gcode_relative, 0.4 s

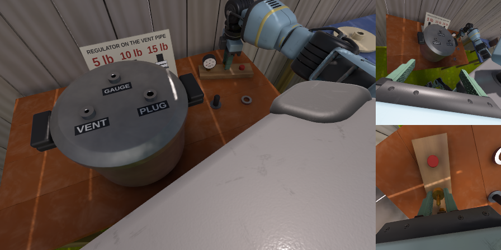R 586 -537 52, 0 1 -100, -88 48 0, 26. L 273 239 478, 44 -62 -65, -59 -75 31, 110. Base. Head -36 57. Camera 183 -41 540, 43 -32 -84, -59 -81 0

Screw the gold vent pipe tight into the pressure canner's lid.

T1 G91 G1 X-7.8 Y46.0 Z75.2 A-0.2 B-0.3 C16.8 S0.0
